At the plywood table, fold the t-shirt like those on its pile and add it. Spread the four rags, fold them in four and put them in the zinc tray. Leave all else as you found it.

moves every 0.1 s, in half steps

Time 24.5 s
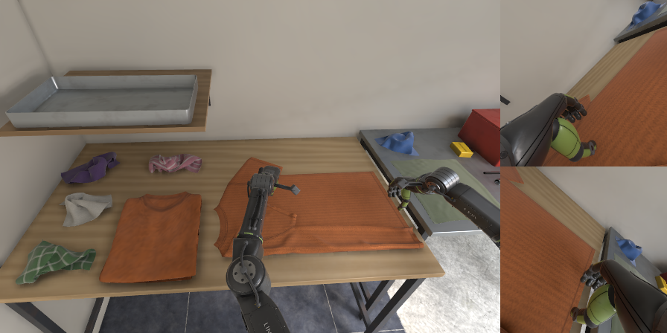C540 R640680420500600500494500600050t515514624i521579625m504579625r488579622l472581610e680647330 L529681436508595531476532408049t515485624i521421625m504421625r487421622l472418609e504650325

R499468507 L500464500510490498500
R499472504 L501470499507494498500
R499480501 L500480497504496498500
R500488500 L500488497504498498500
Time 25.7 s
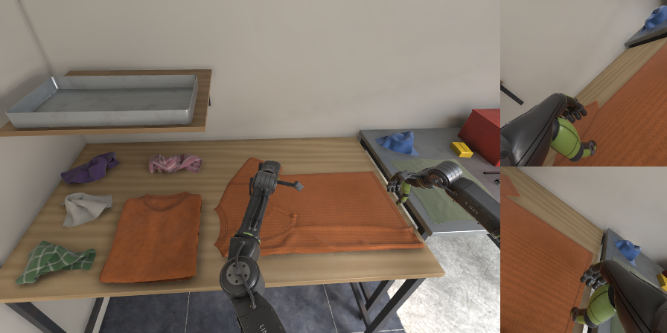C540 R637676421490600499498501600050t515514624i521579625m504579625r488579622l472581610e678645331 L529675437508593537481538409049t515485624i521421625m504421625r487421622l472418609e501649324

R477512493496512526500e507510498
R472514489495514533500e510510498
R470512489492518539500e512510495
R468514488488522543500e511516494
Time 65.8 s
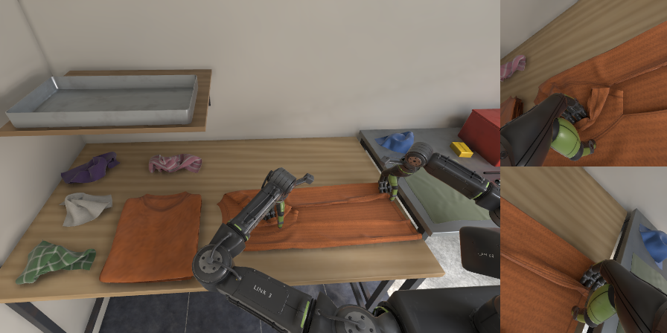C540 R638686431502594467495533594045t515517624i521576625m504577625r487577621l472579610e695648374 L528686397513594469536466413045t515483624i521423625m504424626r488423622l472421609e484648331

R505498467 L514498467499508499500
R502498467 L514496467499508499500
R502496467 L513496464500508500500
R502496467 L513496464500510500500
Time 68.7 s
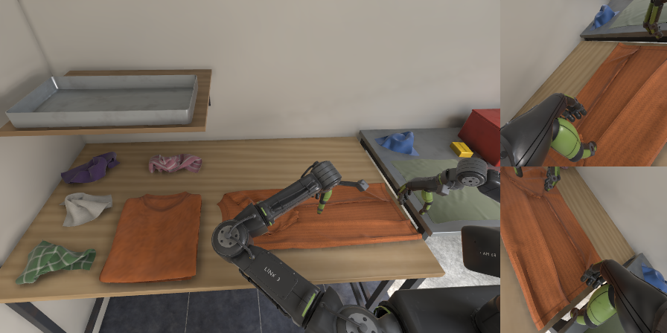C540 R645674405507599490440512579053t515513624i521581625m504581625r487581621l472583610e720648358 L567670403500600494472494404053t515487624i521419625m504419626r487419621l472416609e494644346

R503500476504470504500 L576496544510526498500r500499500l500499500e545506548
R501494477506470505500t500499500 L578494545510528498500t500501500e551500548
R503500476504470504500 L578500542506528500500
R503496479503470503500 L579496541504528498500
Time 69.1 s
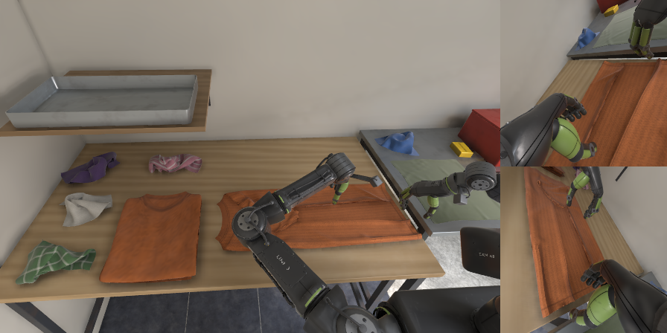C540 R645674400506600496424508564055t515512624i521581625m504581625r487582621l472584610e723650354 L584669413499600499453499412054t515488624i521419625m504419626r487418621l472416609e506644357

R502500480502470504500 L577500539503528500500
R500500482502470504500 L579502541503528500500
R503504481502472504500 L580506539503528500500
R502504483503472505500 L579512538503528500500
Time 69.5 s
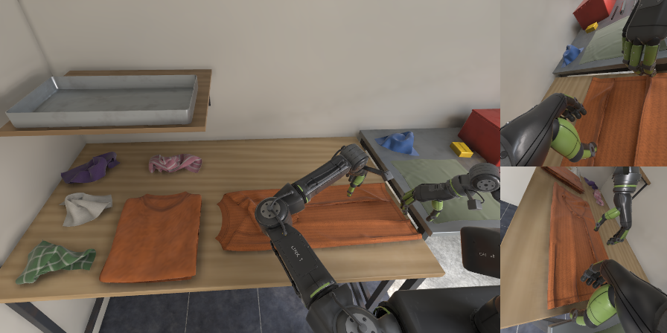C540 R646675397504600498411504546055t515512624i521581625m504581625r487582621l472584610e726652351 L601670422499600500435499424054t515488624i521419625m504419626r487418621l472416609e521645366

R500508482503472505500 L580514536503528500500
R500510482502472504500 L579518535503528500500
R501512484500472506500e501506496 L577520534501530501500e582502522
R499514486500472506500 L577522534501530501500
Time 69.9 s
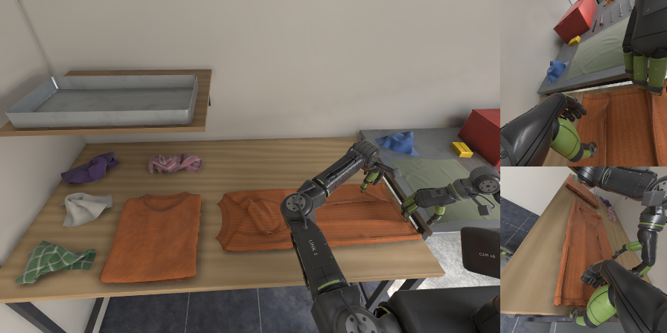C540 R646678394500600500403500526055t515512624i521581625m504581625r487582621l472584610e727654349 L619675430498600500420499440054t515488624i521419625m504419626r487418621l472416609e538646372

R499514486502474504500 L577524534504528501500
R501514487500474506500 L577528531504528501500
R501514487500476506500e499508499 L574530528501528501500e609490498
R499514489500480503500e499510499 L561524522501522501500e600478490
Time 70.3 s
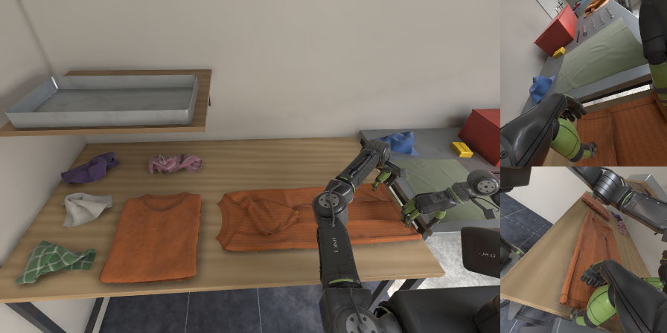C540 R646681391496600500400496508055t515512624i521581625m504581625r487582621l472584610e728656348 L636681437497600501409498458054t515488624i521419625m504419626r487418621l472416609e561646374

R498510493500486503500 L542514516503516500500e581482487
R498504496500492503500 L519506506
R497498497
L496496499
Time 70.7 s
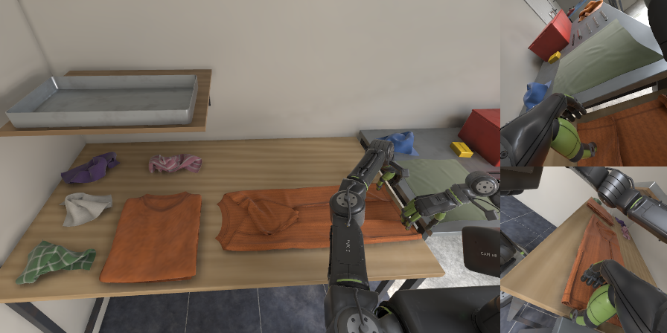C540 R646682391495600500400495502055t515512624i521581625m504581625r487582621l472584610e728657347 L640683439498600503407499463054t515488624i521419625m504419626r487418621l472416609e571644372

hold
hold
hold
hold
hold
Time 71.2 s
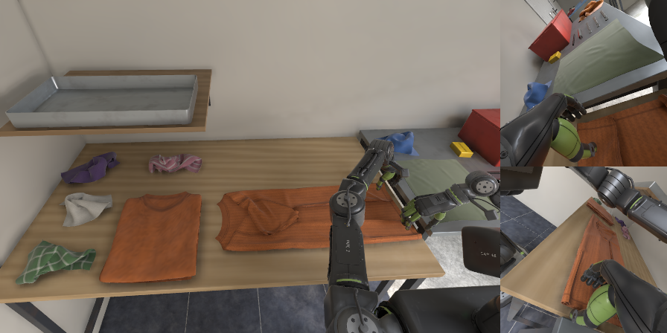C540 R646682391495600500400495502055t515512624i521581625m504581625r487582621l472584610e728657347 L640683439498600503407499463054t515488624i521419625m504419626r487418621l472416609e571644372

L496496496
hold
hold
hold
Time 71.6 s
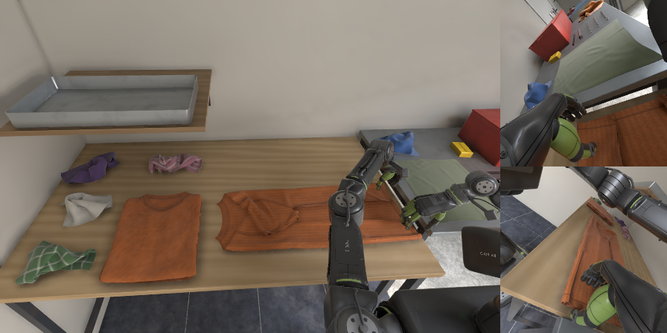C540 R646682391495600500400495502055t515512624i521581625m504581625r487582621l472584610e728657347 L639683439498600503407499463054t515488624i521419625m504419626r487418621l472416609e571644372

R499504499 L497504497500502500500
R496510499500498500500 L499510499500504500500
R494516500500496500500 L500518497500506500500
R493522502500496500500e499508501 L501524499499508499500e517504496
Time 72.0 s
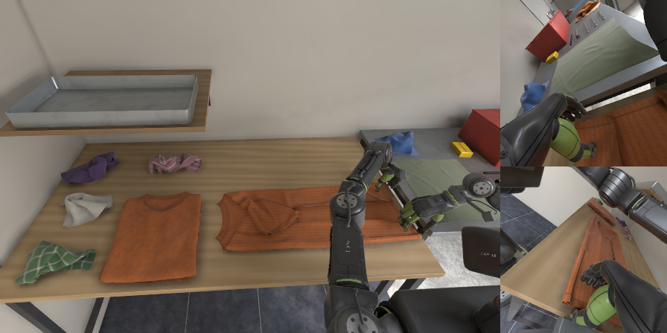C540 R646685391495600500400495501054t515513624i521581625m504581625r487582621l472584610e727658348 L640686439498600502406499466054t515488624i521419625m504419626r487418621l472416609e572645372

R492524500501496499500e497508503 L500526500499508499500
R493524499501496499500 L500522500500508500500
R496522499500496500500 L500520497499506499500
R499514501499496501500t499497500 L501514499499504499500
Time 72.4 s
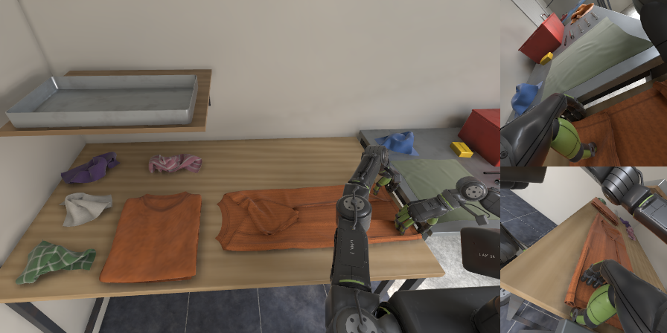C540 R644690391495600500400495498053t515514624i521581625m504581625r487582621l472584610e726660349 L640691439499600501404499471055t515488624i521419625m504419626r487418621l472416609e576646371

R500506500500498500500 L499506499500502500500
hold
Rt500496500
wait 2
R500504500i500501500 L497504497
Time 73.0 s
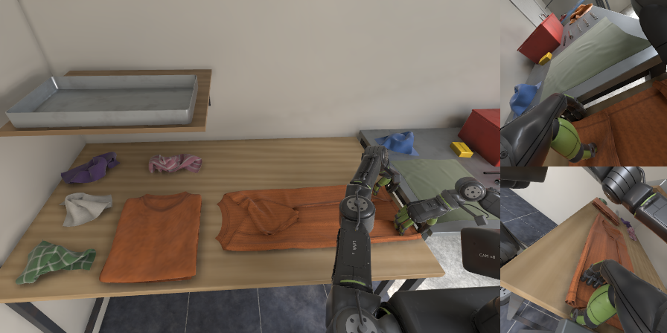C540 R644690391496600500400496497053t515513625i521581625m504581625r487582621l472584610e726660349 L640691439498600501404499472055t515489624i521419625m504419626r487418621l472416609e578646370

R501506499t500496499m501501500 Lt501499500
R501506499t500495499 L497504500
Lt501499500
hold
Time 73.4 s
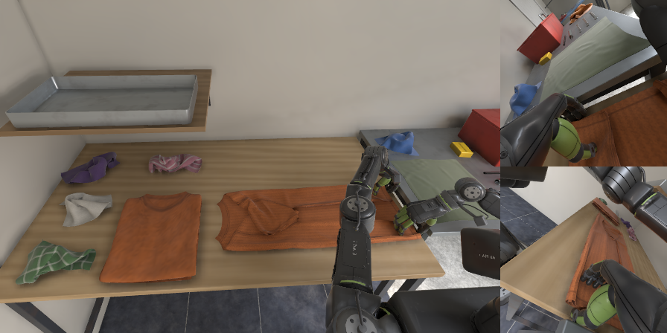C540 R644691391495600500400495497053t515513624i521581625m504581625r487582621l472584610e726661349 L640691439498600501404499472055t515488624i521419625m504419626r487418621l472416609e579646370

L499504499
Rm500502501 Lt501499501
Rt500494501
Rt500498501i500500501m500501501r500496500l500496500 Lt501498500m500501500r500504500l500504500
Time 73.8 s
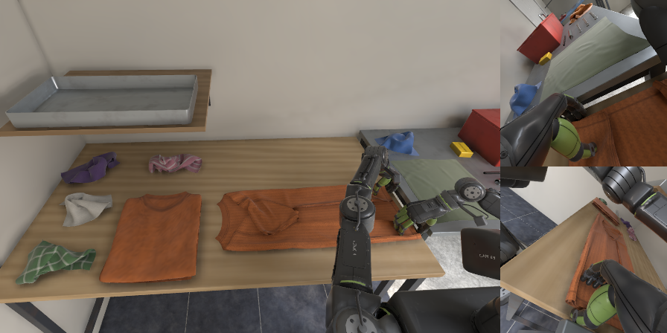C540 R644691392495600500400495497054t515512624i521581625m504581625r487582621l472584610e726661349 L640691439498600501404499472054t515488625i521419625m504419626r487418621l472416609e578646370

R500504500t500505500i500497500m500499500r500494500l500494500 L496504499t501494500i500503500m500502500r500506500l500507500
R497506497t501511499i500494500m500498500 Lt501489499i500506500m500503499
R494506498t501518497i499491499m500495499 L494504498t502480497i500510499m500505499r500503500
R494506498t502526494i499486498m500492499r500498500l500498500 L494504498t502472494i500513498m500508498r500503500l500503500
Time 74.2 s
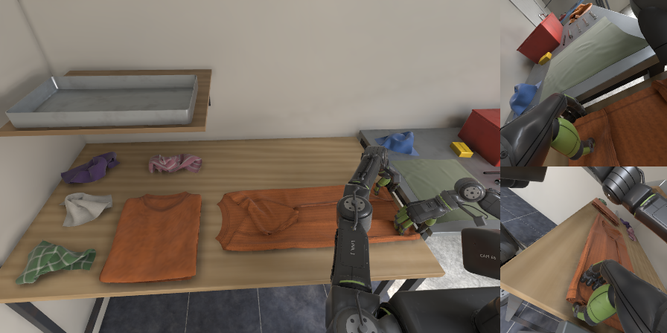C540 R643691391495600500400495497036t516527623i521577625m504578624r487576621l472578610e726661349 L639691439498600501404498472036t515476623i521427625m504423625r487424622l472423609e577647371

R496504499t502522494i500484497m500491499r500496500l500496500 L494504498t502478495i500511498m500508499r500505500l500505500
R496504499t501511497i500488498r500494500l500494500 L494504498t501489498m500507500r500507500l500507500
R494504498t500500501i500494499m500496500r500493500l500493500 L491500498t500500501i500503500m500505500r500507500l500507500
Rt499496502i500497500r500494500l500494500 L493500496t499504502m500503500r500506500
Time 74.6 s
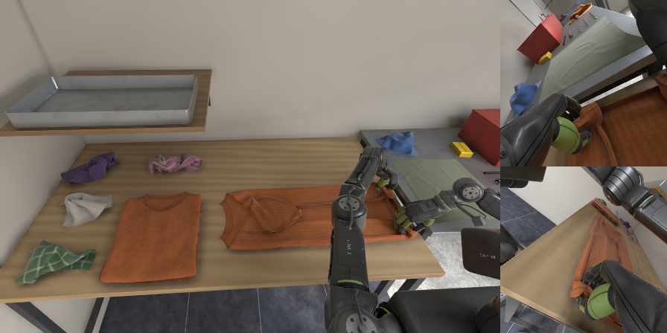C540 R642691392495600500400495497014t517539620i521566623m504569623r487569622l472571610e725661350 L638692438498600502404499472015t516462621i521434624m504431624r487432622l472431609e573648372

R494502498t499494503i500499501m500500501r500498500l500498500 L493500496t499507502i500499501m500501500r500502500l500501500
R494502498t499488504i500506502m500504502 L491500498t499510503i500498501m500500501r500499500l500498500
R494504498t499488503i500505502m500501502r500502500l501502500 L491502498t499511503i500497501m500499501r500497500l500497500
R493504496t499494502i500502502m500499502r501500500l501500500 L493502496t499508503m500499501r500501500l500501500
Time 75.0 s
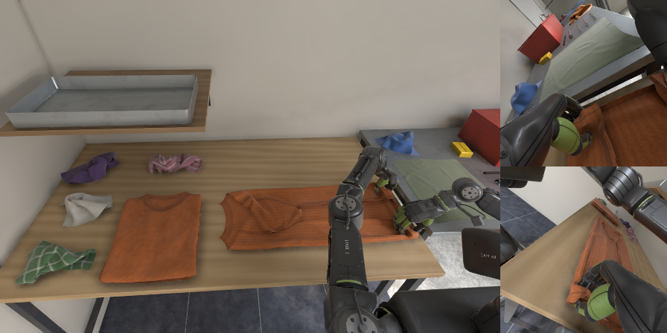C540 R642691392495600500400495497024t515529624i521567625m504569625r487569622l472570610e725661350 L638691438499600502404499472022t515469623i521432625m504431625r487431622l472429609e571648372

R493504496t500502500i500501501m500501501r500497500l500497500 L491504498t500501501i500501500m500501500r500504500l500505500
R494506498t501509498i500498499m499500500r500496500l500496500 L491504498t501494499i500505499m500502499
R493506499t501516496i500495498m500498499r500496500l500496499 L491504498t502487496i500510498m500505498r500503500
R491506498t501516495i500494498 L491504498t502482494i499512497m500506498r500502500
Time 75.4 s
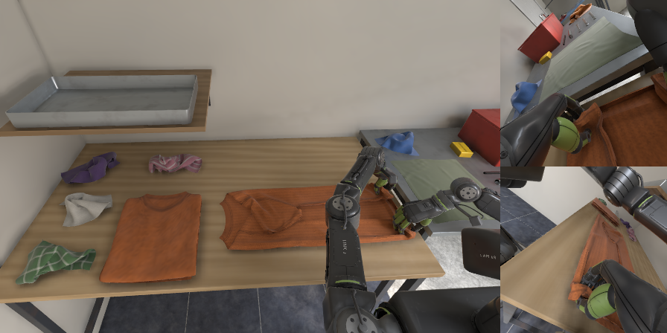C540 R640691392495600500400495497010t516539622i521563623m504565624r488564622l473566609e724661351 L636691438498600501404499471011t516461621i521438624m504434624r487436622l472434609e569648373

R494504498t502518493i500491498m500497499l500499500 L493502496t502480492i499512496m500507498r500502500l500501500
R494504498t502517493i500491498m500497500r500499500l500499500 L493502496t502483493i500510497m500506499r500503500l500502500
R493504496t503517492i500490497m500496499r500499500 L493500496t502485493i500510497m500505499r500503500l500503500
R493504496t503517492i499489497m500495499r500498500l500498500 L493500496t502485493i500511496m500505499r500503500l500503500
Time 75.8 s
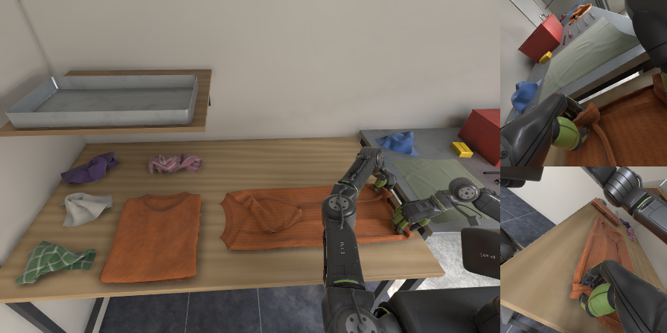C540 R639691392495600500400495497003t515544620i521561624m504563623r488563621l473565609e724662351 L635691438499600502404499472002t516455620i521439624m504438623r487439622l472437609e567649373

Rt503517492i499488497m500495499r500498500l500498500 L493502496t502484493i499513496m500505499r500503500l500503500
R496504496t503517492r500498500 L493502496m500505499
R496504496t504518491i500488496m500495499r500498500l500498500 Li499514496m500506499r500502500l500502500
Rt504518492 Lt502485493r500502500l500502500
Lt502487494i500513496r500503500
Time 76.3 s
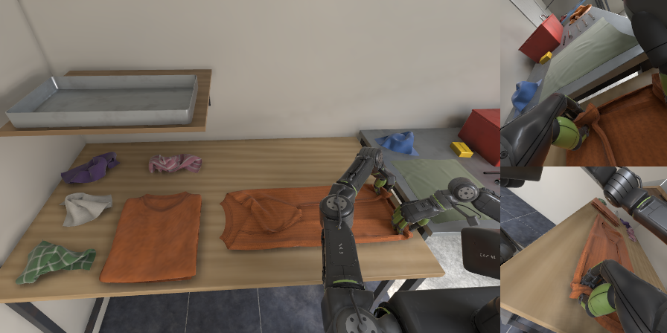C540 R639691392495600500400495498002t515544621i521560624m504562624r488560621l472562609e723662352 L635691437499600502404499472001t516456620i521440625m504440624r487442622l472441609e565649373

Ri499488496r500499500l500499500 Lt502485494i500514496l500502500
Rt503520491i499487496m500495499r500498500l500499500 Lt502484493i499514495m500506498
Lt502482492i499515495r500502499
Ri499486495m501494498l500499500 Lt502480491i499516494m500507497l500501500
R497506497t504521490l500498500 Lt503480490
Rr500499500 Lt503480490i499517493r500502500l500501500
Rm500494498 Lm501508497
Rr500499500
Ri500485495
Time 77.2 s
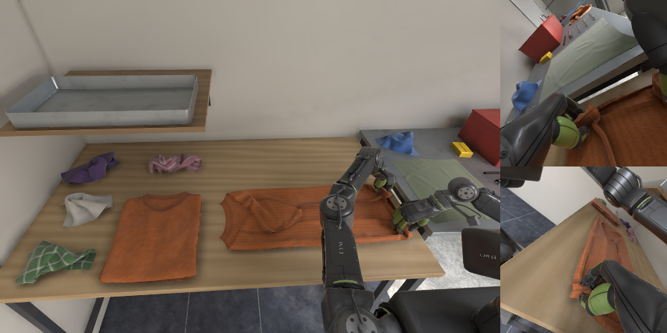C540 R639691392495600500400495497002t515544622i521560625m504561624r488558622l472559609e723662352 L635691437499600502404499472000t516455621i521440625m504441625r487444622l472444609e565649373

Lt503479490l500501500
Rr500499500
Rm500493498
R498504496t504522489 L496502499
R498496496500500497500r500499500 L494496500500500500500i499518494r500502500
R496486496500500494500i499485494l500499500 L494486500500502497500i499518493e496488502
R493472496500500492500i499484494r500499500e496492507 L491470498500504494500i499519493e489478501
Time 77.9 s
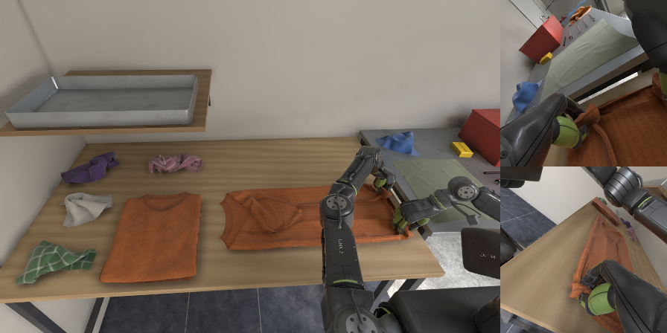C540 R639690392497600500400497497002t515544622i521560625m504561625r488557622l472559609e723661353 L634690437500600501404500472000t516455622i520439626m504441625r487445622l472444609e565648373

R490458496501500490500e484480521 L490458496501504493500m500508497e486478501
R487454497501500490500t504522489m501493497e484474524 L490454496502504491500e486482504
R487454497499500489500r500499499 L487456497501506490500t503478489l500501500
R484454497499498489500 L483454498501506490500m501508496
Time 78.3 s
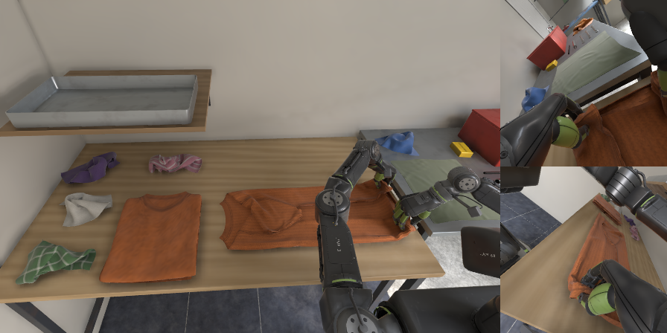C540 R637681391504600500400504497002t515544622i521560625m504561625r488557622l472558609e719656358 L633681437506600502403506476000t516455622i520440626m504441625r487446622l472444609e561644374

R480458496501498490500 L480458498500506492500
R474462496501498490500t503523489r500499500 L474460496501506493500r501501499
R471464496501498490500 L473462495502506491500e470486500
R468464493501498490500 L469464496502504491500
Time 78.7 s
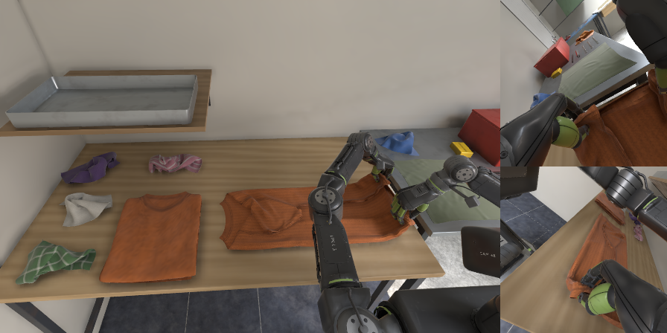C540 R632673391511599501401511496002t515544622i521560625m504561625r487556622l472558609e712651364 L628673437512599502403512480000t516455622i520439626m504441625r488446622l472445609e555641374

R468464493501498490500 L467466498502504491500
R467466495501498490500i499483494l500499500 L467466498501506490500
R467468495500498492500m500492497 L469468496501506493500
R473474495501498493500 L473474497502504494500
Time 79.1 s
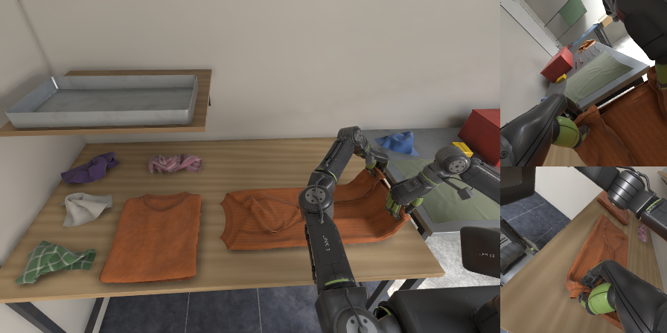C540 R626666390518598501402518494002t515544622i521560625m504561625r487556622l472557609e704645370 L622666437518598503403518484000t516455622i520439626m504441625r488447621l472445609e549640374

R480480496t504524488r500499500 L480480496501502496500
hold
R497496497 L497494497
Rr500499500
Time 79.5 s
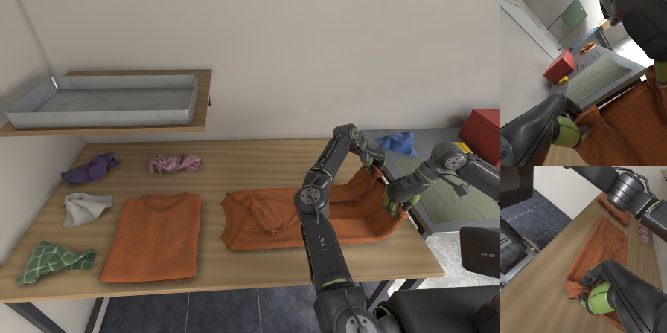C540 R623663390520598501402520494002t515544622i520560625m504560625r487556622l472557609e701643371 L619664437520598503403520485000t516455622i520439626m504441625r488447621l472445609e547640373

hold
hold
R499498499500500497500
hold
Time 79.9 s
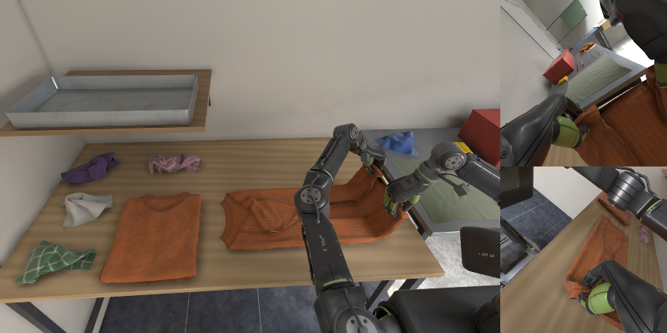C540 R623663390521598501402521494002t515544622i520560625m504560625r487556622l472557609e701643371 L619664437520598503403520485000t516455622i520439626m504441625r488447621l472445609e547639373

hold
hold
R493492496501500499500 L494492498501500493500
R488484495501500496500 L488486495502500486500
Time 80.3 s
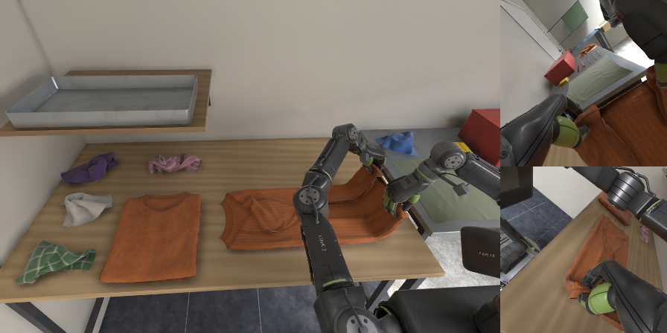C540 R623663389522598502403522494002t515544622i520560625m504560625r487556622l472557609e700642372 L619663437523597504404524485000t516455622i520439626m504441625r488447621l472445609e546640373

R483476495500500492500 L478480494503500479500
R479472497501500490500 L474474493504500471500
R476470497502500489500 L473470495505500470500
R476470497501500487500 L474472493505500470500
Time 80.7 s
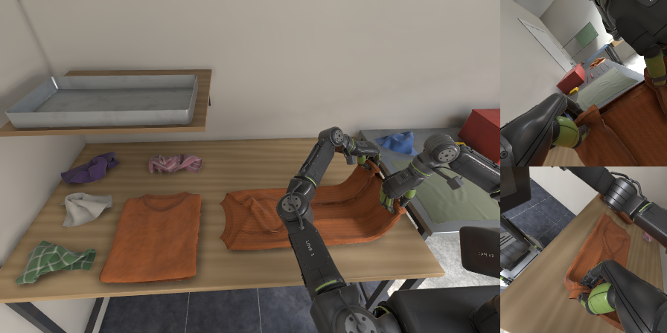C540 R619657389529596502405529494002t515544622i520560625m504560625r487555622l472557609e693637374 L614657436542590507411543487000t516455621i520439626m504441625r488447621l472445609e536646372

R477470496501500487500 L477472493505500470500
R480470496502500489500 L477474493504500471500e465530488
R484476497502500491500 L481478494503500476500e474522490
R487482497501500493500 L486482495502500483500
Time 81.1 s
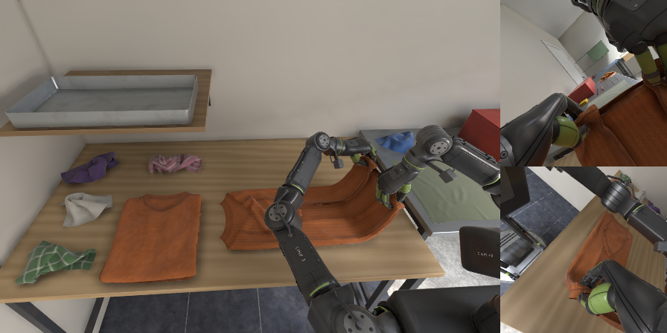C540 R615652389536593502407537495002t515544622i520560625m504560625r487555622l472557609e686631376 L611652435559580509421560488000t516454621i520439626m504441625r488447621l472445609e528652370

R494490498 L494490498502500491500
hold
hold
hold
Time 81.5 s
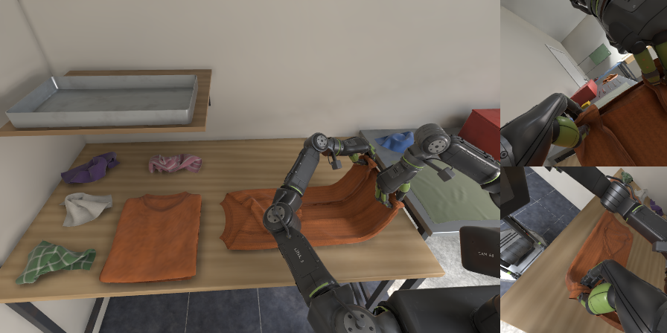C540 R614651389538593502408538495002t515544622i520560625m504560625r487555622l472557609e684629376 L610651435561579510422561488000t516454621i520439626m504441625r488447621l472445609e527653369

hold
hold
hold
L503498497
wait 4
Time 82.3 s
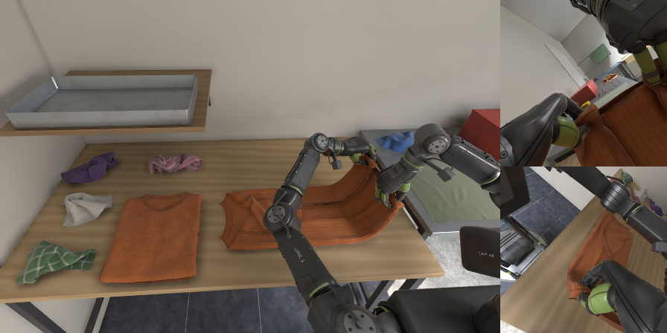C540 R614651389537593502407538495002t515544622i520560625m504560625r487555622l472557609e684629376 L610652435561579510422561488000t516454621i520439626m504441625r488447621l472445609e527653369

B500502500
B500510500
L499498499 B500521500
B500532501
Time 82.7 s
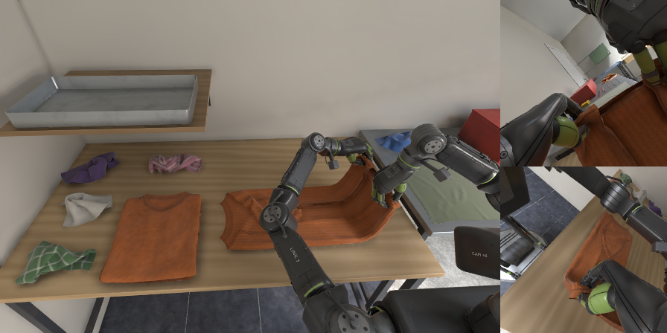C540 R610651388537593502407537495002t515544622i520560625m504560625r487555622l472557609e680629376 L606652435560579510422561488000t516454621i520439626m504441625r488447621l472445609e523653369

B500542501
B499550501
B499556501
B499561501
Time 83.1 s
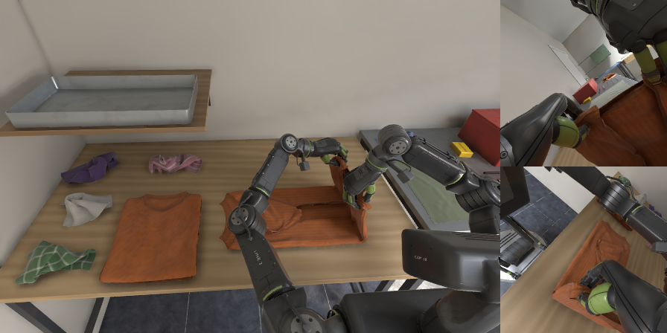C540 R586651387537593503407537494002t515544622i520560625m504560625r487555622l472557609e659629375 L582652433561579510422561488000t516454621i520439626m504441625r488447621l472445609e502653367

Lm500509496 B500564501
B500565501
B500564501
Li500520492 B499561501
